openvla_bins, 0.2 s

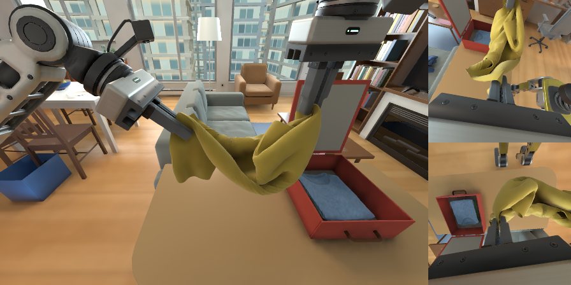R 167 -63 270, 0 83 56, -99 9 -13, 5. L -53 -21 284, 75 55 37, 0 56 -83, 3. Base. Head 0 34. Camera 542, 0 -83 -56

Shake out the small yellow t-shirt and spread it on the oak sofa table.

131 140 134 128 134 132 5 124 108 116 128 115 147 0 128 128 128 128 128
